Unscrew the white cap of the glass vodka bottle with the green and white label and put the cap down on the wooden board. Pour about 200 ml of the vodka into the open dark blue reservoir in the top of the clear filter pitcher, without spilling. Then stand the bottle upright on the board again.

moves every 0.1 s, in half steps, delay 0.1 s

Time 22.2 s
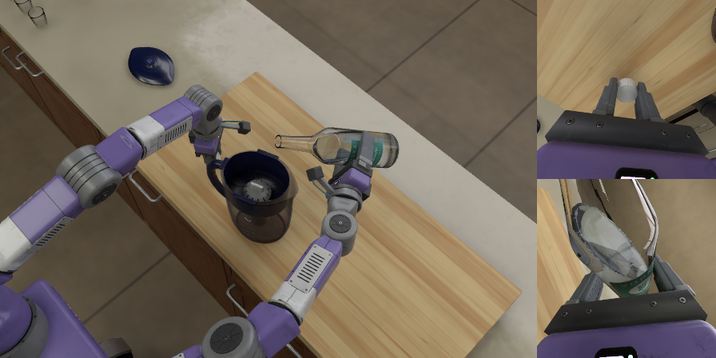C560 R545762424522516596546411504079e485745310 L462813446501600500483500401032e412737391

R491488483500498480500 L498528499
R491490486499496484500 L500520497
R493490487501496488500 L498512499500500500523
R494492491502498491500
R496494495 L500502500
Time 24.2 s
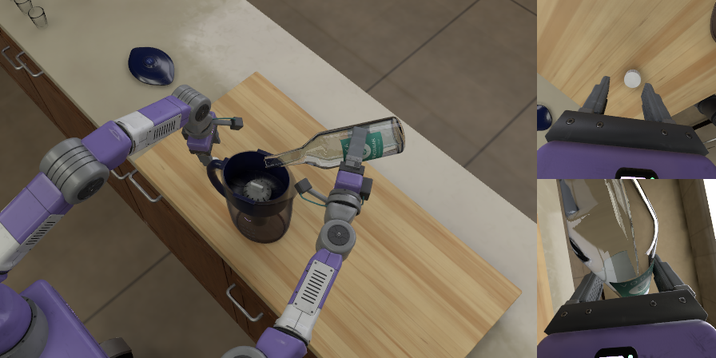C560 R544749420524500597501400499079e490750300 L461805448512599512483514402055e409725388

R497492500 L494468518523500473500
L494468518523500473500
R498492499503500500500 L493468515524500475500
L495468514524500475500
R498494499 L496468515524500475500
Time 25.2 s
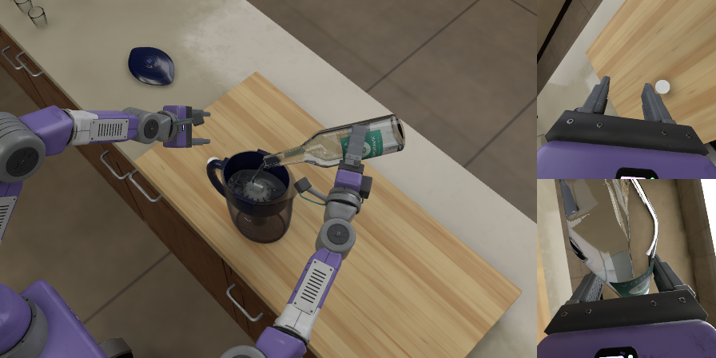C560 R544748420524499597500400499079e490750300 L458790457550572548498556417055e388702386

R500494497501500498500 L500496500501500498500
R498492499
hold
hold
R498494499503500500500
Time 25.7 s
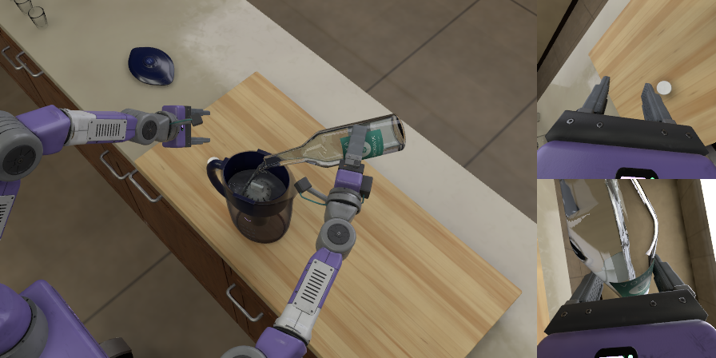C560 R544748420524499597500400499079e490750300 L458789457551571549499557418055e387701386

hold
R498494499501500498500
hold
hold
R498494499
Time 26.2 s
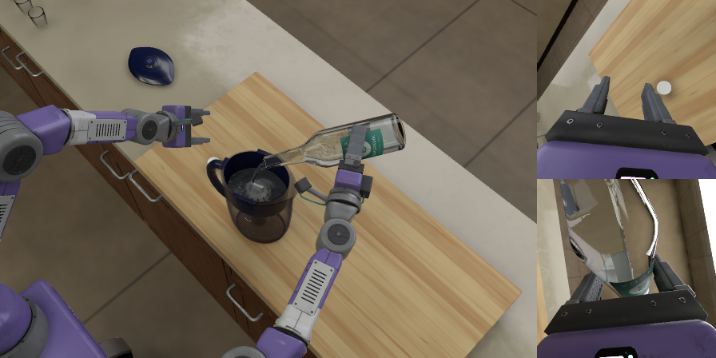C560 R544747420524498597498400498079e490750300 L458789457551571549499557418055e387701386

R498492499501500498500
hold
hold
R498494499
R498494499503500500500
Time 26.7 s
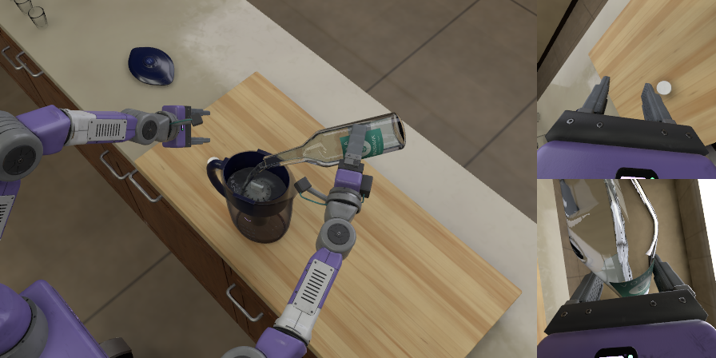C560 R544747420524498597497400498079e490750300 L458789457551571549499557418055e387701386

hold
R498494499501500498500
hold
hold
R497494500
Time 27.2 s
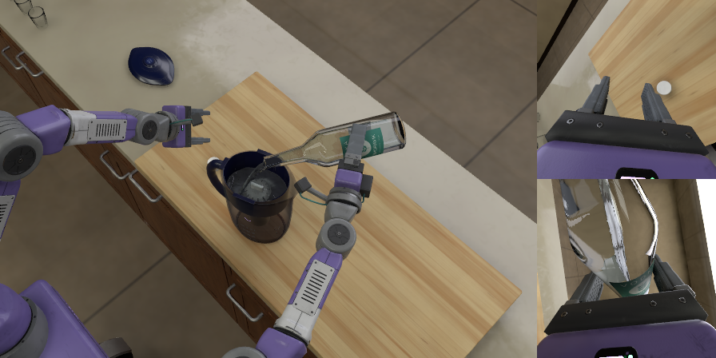C560 R544746420524497597496400498079e490750300 L458789457551571549499557418055e387701386

R497496500
R498510499498500509500
R498528499497500520500
R497540498495500529500
R496546499493500532500
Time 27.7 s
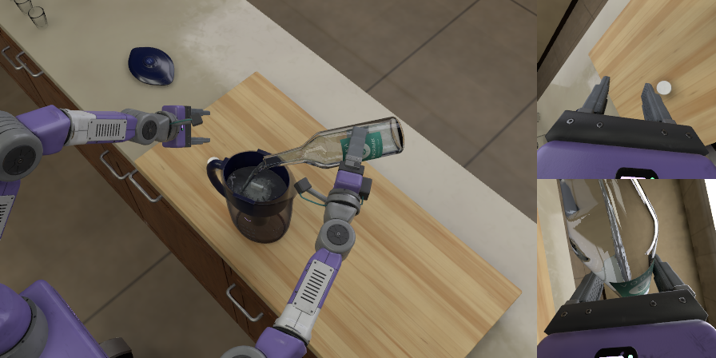C560 R544751420524501597506400500079e490749300 L458789457551571549499557418055e387701386

R497542498492500537500
R497532498492500537500
R498520496493502535500
R498512493495504536500
R499508492495504536500
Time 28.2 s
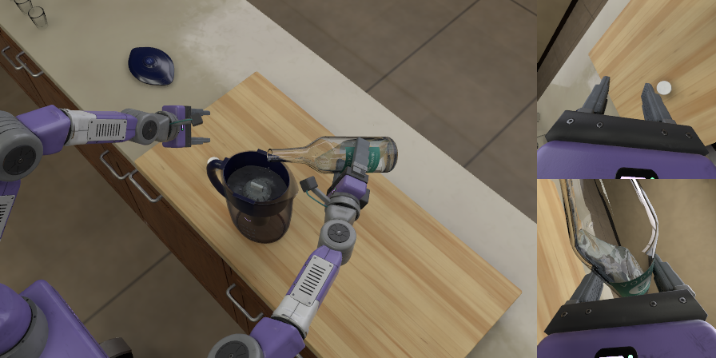C560 R543761420521518596540409508079e488743302 L458789457551571549499557418055e387701386

R499508492495502536500
R498508493495502536500
R498506493495504536500
R499508492495504536500
R497512490495504536500
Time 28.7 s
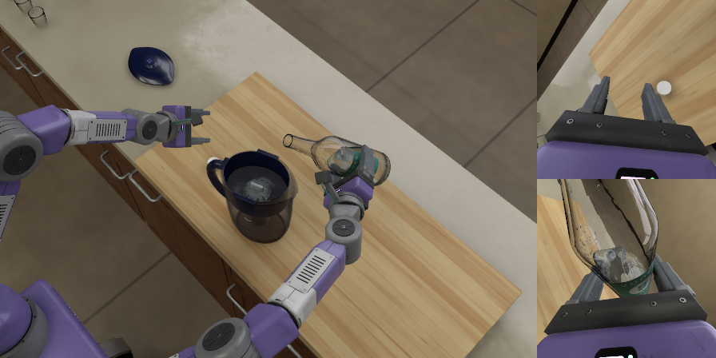C560 R543764418515531594570430512079e484736307 L458789457551571549499557418055e387701386

R495522486495504536500
R493532482495504536500
R491540478494502534500
R491540478496502532500
R493530482496502525500
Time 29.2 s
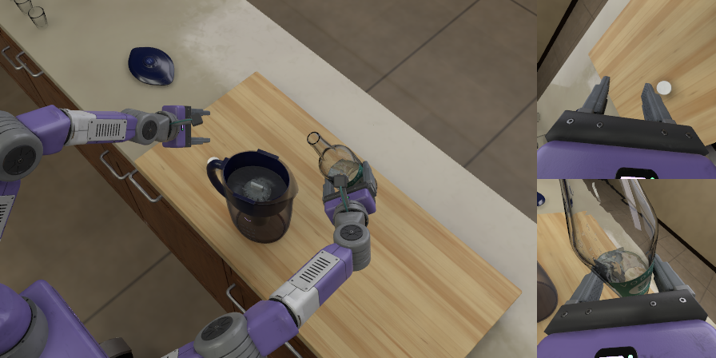C560 R541773413505541591590458514079e484737309 L458789457551571549499557418055e387701386

R496518489498502516500
R496506495
R497500498
hold
hold
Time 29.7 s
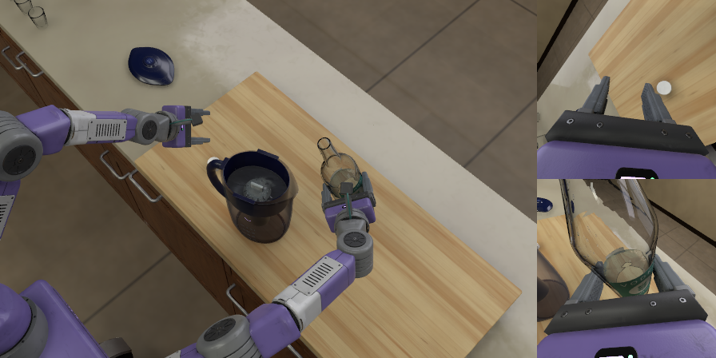C560 R540778411502543590594468514079e484739309 L458789457551571549499557418055e387701386

hold
hold
hold
L500500500
hold
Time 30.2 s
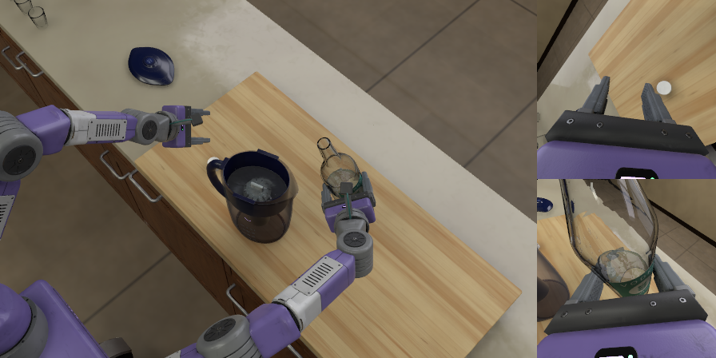C560 R540778411502543590594468514079e484739309 L458789457551571549499557418055e387701386

hold
L497500500
hold
hold
hold
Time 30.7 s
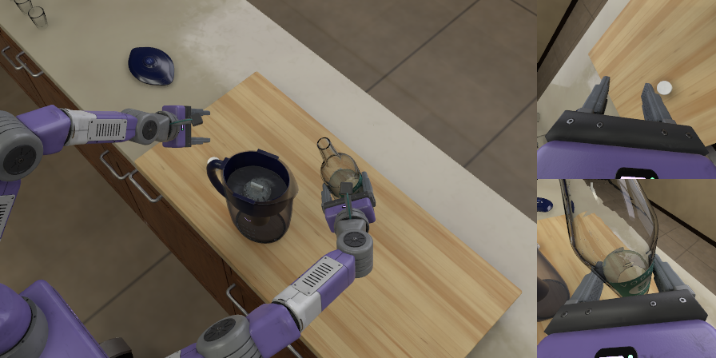C560 R540778411502543590594468514079e484739309 L458789457551571549499557418055e387701386

hold
R498504496501500506500
R494514491499500514500
R492528484497502523500
R491536478495504529500
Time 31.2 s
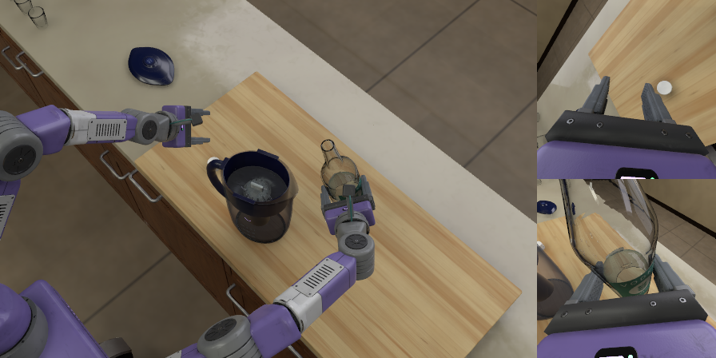C560 R540780410498545590596475514079e485740309 L458789457551571549499557418055e387701386

R493544477495504529500
R493542480497502528500
R493536487497500520500
R496528495500500510500
R498522499500502503500
